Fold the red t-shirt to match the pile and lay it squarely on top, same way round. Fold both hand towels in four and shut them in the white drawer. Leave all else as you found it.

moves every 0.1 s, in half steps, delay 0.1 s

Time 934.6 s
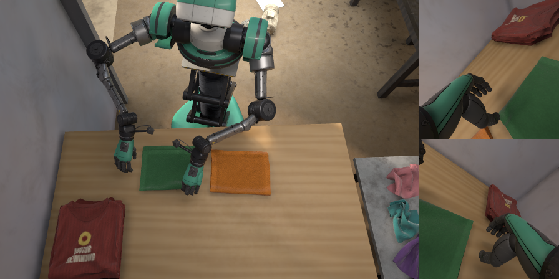C566 R408820364496598482480482404045t515517624i521577625m504578625r487578622l472581609e377763469 L479816336495600497537505593053t515487624i521419625m504419625r488418622l472416609e557787409

R462506578482500510500t500508499i500495500m500497500r500498500l500498500 L539490510496520499500t500501500i500499500m500499500r500499500l500499500
R464508580482500510500t500501500i500499500m500499500 L539492512496520499500i500499500
R466508579482500510500t500505500i500497500m500498500r500498500l500498500 L542494513496520499500t500502500i500498500m500499500r500499500l500499500
R469508583482498510500t500497501i500501500m500499500 L544496515496520499500
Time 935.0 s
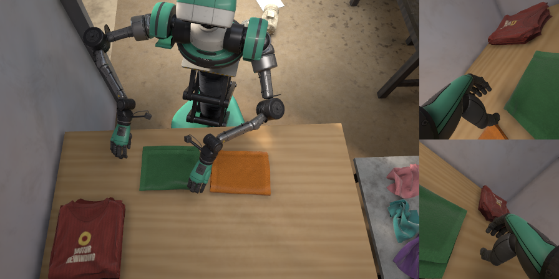C566 R401821378490595471482470406039t515522624i521574625m504576625r487577622l472579609e371763488 L486815338496600495548507588055t515488624i521418625m504418625r488418622l472415609e567788411

R473510582480498511500i499500500m500498500r500498500l500498500 L548496514494522499500t500502500m500498500r500498500l500499500
R476514583480500511500t500497500 L549498516498524500500l500499500
R480518584482500510500t500499500i500499500l500498500 L549498516500528500500i500499500l500499500
R484520584483500508500t500501500r500499500 L549502518502530500500t500501500m500499500r500499500l500499500
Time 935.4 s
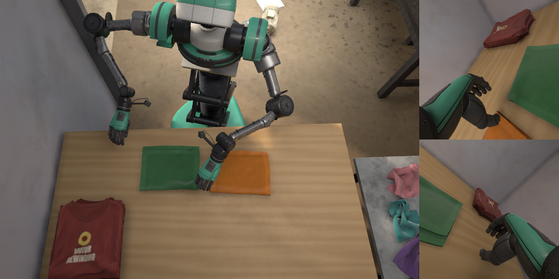C566 R396823396482589457486455412040t515519624i521574625m504574625r487575622l472576609e371759506 L497814341495600493564508577059t515490624i521416625m504416625r488416622l472413609e578788415

R483524582483498508500i501500500r500498500 L551502519502528498500t500502500i500498500m500498500r500498500l500499500
R485526579484498510500t500505499i500498500m500499500 L551504519502526498500l500499500
R485530579484500510500t500501500m500498500l500499500 L552504521502526500500t500502500i500498500m500498500r500498500l500498500e546486521
R487534579484500510500t500504499i500498500m500499500e511488539 L552504521502528500500
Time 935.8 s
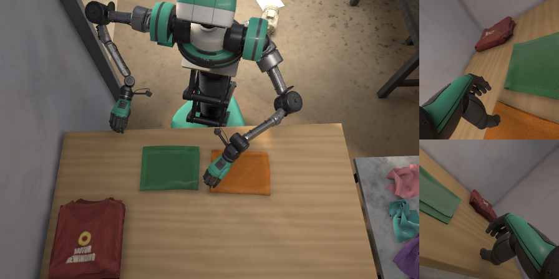C566 R393828410478583449490446417035t515523624i521572625m504573625r487573622l472576609e373754518 L506815345495600495575507565062t515492624i521415625m504414625r488414622l472412609e587786419

R486536577481500508500t500500501m500499500r500499500l500498500e509494531 L554504523502530500500t500502500i500498500m500498500r500498500l500499500
R489540572480498511500t500502500i500498500 L554506523502532498500r500499500
R490542564480498511500t500506499i500496499m500498500r500499500 L556504522502532498500t500502500i500498500r500498500l500499500
R494548548482498510500t500499500i500499500m500499500 L552508521502534498500m500499500
